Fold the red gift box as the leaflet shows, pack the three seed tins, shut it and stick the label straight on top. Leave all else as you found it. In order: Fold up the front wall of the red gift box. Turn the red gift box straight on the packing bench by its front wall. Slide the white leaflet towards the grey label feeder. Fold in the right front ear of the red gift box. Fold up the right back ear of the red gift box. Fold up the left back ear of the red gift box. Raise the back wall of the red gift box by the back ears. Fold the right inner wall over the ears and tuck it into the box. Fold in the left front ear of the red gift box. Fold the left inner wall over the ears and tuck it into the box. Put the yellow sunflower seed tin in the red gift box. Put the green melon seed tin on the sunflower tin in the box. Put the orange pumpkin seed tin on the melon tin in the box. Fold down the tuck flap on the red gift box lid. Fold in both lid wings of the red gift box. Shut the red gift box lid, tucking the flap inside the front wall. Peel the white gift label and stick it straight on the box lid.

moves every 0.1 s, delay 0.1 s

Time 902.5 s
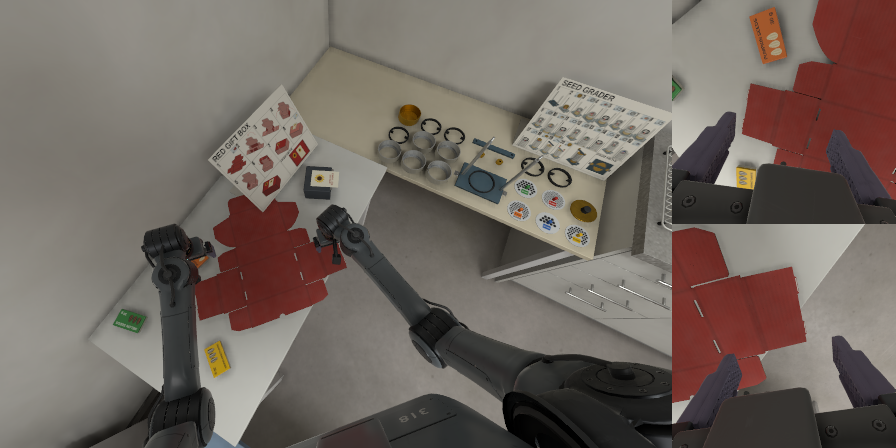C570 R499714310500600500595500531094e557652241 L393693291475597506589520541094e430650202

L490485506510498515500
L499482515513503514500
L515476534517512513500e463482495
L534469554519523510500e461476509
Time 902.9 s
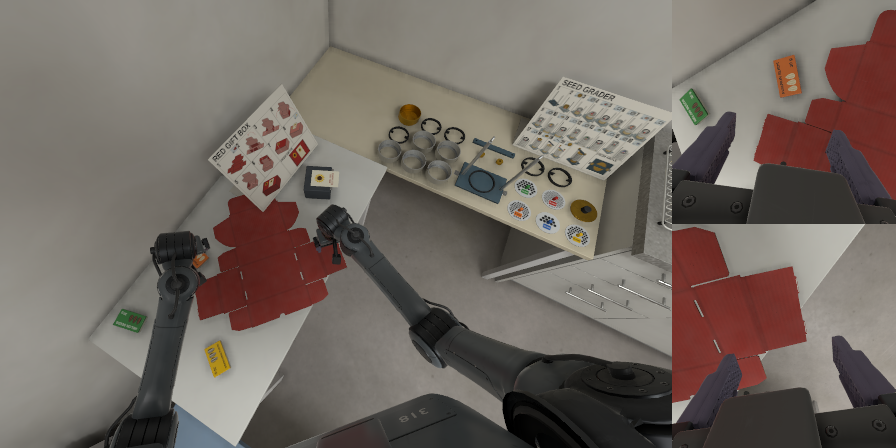C570 R499714310500600500595500531094e557652241 L391685296455586522584533544094e416646195

L551465563518535507500e462472521
L559472554512542505500e467470524
L557486533504545505500e469468521
L547500511497545505500e470466515
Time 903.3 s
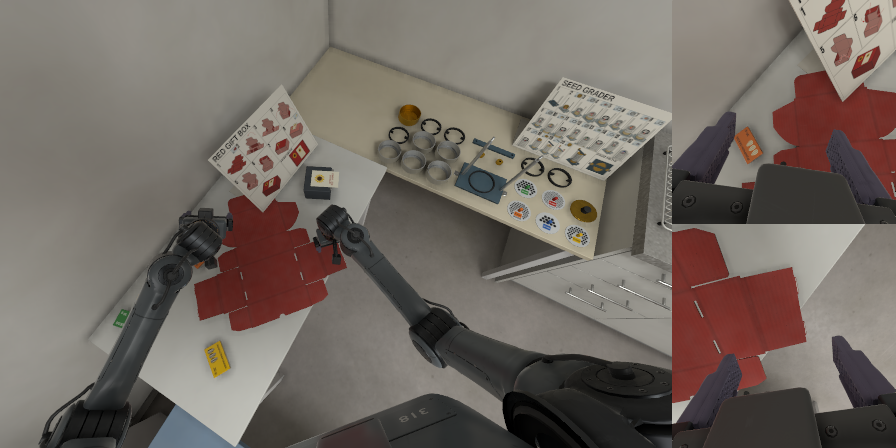C570 R499714310500600500595500531094e557652241 L409673318464573558592536512094e399634201

L533511491492542504500e472466510
L521517475487538503500e473466506
L510520463484533502500e476467504
L501519455482528500500e480469501
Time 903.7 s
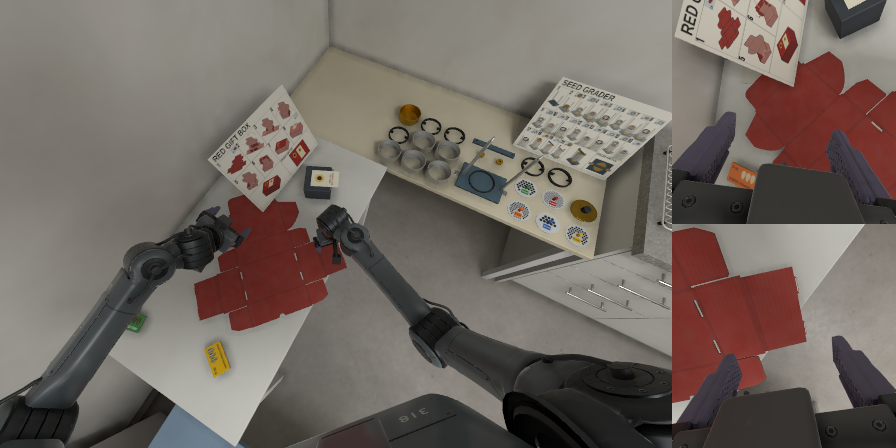C570 R499714310500600500595500531094e557652241 L425678314501580559576538447094e387619206

L493516450481524499500e483471499
L488512450481519498500e486474498
L486508452482514498500e488477498
L487505457484510498500e491481498
